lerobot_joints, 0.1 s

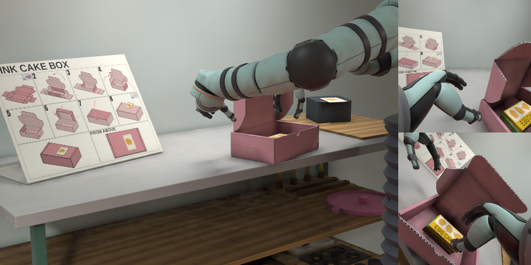R joints 71 0 -69 93 58 -128 136, 426 152 117, 17 4 -98, 99 0 17, 44, tips 13 11 104, 18 68 105, 3 67 105. L joints 21 74 -25 91 144 -41 0, 506 330 124, 0 -78 -62, -99 7 -8, 61, tips 13 -2 104, 18 -76 105, 4 -77 105. Torso joints 238. Base. Camera -456 1507 385, 65 -74 -20, -75 -66 -2
{"right_j1.pos": 70.9, "right_j2.pos": 0.5, "right_j3.pos": -69.2, "right_j4.pos": 93.1, "right_j5.pos": 58.1, "right_j6.pos": -128.4, "right_j7.pos": 136.0, "right_grip.pos": 54, "right_thumb_x.pos": 12.6, "right_thumb_y.pos": 11.3, "right_thumb_z.pos": 104.2, "right_index_x.pos": 17.9, "right_index_y.pos": 67.5, "right_index_z.pos": 105.2, "right_middle_x.pos": 3.4, "right_middle_y.pos": 67.4, "right_middle_z.pos": 105.0, "left_j1.pos": 20.5, "left_j2.pos": 73.5, "left_j3.pos": -24.9, "left_j4.pos": 90.9, "left_j5.pos": 144.2, "left_j6.pos": -41.2, "left_j7.pos": -0.5, "left_grip.pos": 76, "left_thumb_x.pos": 12.9, "left_thumb_y.pos": -2.3, "left_thumb_z.pos": 104.4, "left_index_x.pos": 17.8, "left_index_y.pos": -76.1, "left_index_z.pos": 105.0, "left_middle_x.pos": 3.5, "left_middle_y.pos": -76.6, "left_middle_z.pos": 105.1, "t1.pos": 237.8, "forward.pos": 0.0, "left.pos": 0.0, "turn_left.pos": 0.0}

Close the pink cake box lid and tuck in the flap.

{"right_j1.pos": 70.9, "right_j2.pos": 0.6, "right_j3.pos": -69.2, "right_j4.pos": 93.2, "right_j5.pos": 58.1, "right_j6.pos": -128.3, "right_j7.pos": 136.0, "right_grip.pos": 54, "right_thumb_x.pos": 12.8, "right_thumb_y.pos": 11.1, "right_thumb_z.pos": 104.2, "right_index_x.pos": 17.9, "right_index_y.pos": 67.6, "right_index_z.pos": 105.1, "right_middle_x.pos": 3.4, "right_middle_y.pos": 66.7, "right_middle_z.pos": 105.2, "left_j1.pos": 26.7, "left_j2.pos": 71.9, "left_j3.pos": -30.9, "left_j4.pos": 88.9, "left_j5.pos": 141.4, "left_j6.pos": -38.7, "left_j7.pos": 7.1, "left_grip.pos": 77, "left_thumb_x.pos": 12.7, "left_thumb_y.pos": -1.5, "left_thumb_z.pos": 104.2, "left_index_x.pos": 17.8, "left_index_y.pos": -76.3, "left_index_z.pos": 105.0, "left_middle_x.pos": 3.5, "left_middle_y.pos": -76.6, "left_middle_z.pos": 104.9, "t1.pos": 237.8, "forward.pos": 0.0, "left.pos": 0.0, "turn_left.pos": 0.0}
